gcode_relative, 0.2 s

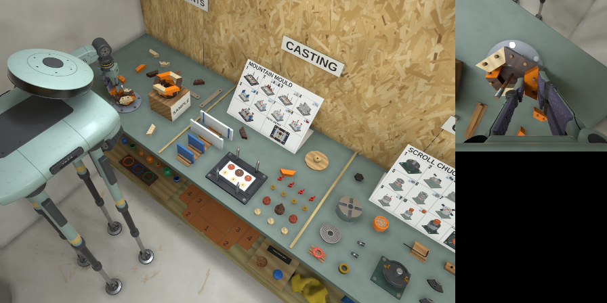R 473 264 95, 0 0 -100, -50 87 0, 23. Base. Camera -208 -934 1318, 49 33 -81, 62 -78 5

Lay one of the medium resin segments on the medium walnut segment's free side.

G91 G1 X0.2 Y-0.7 Z-8.1 A0.0 B0.0 C0.0 S12.9
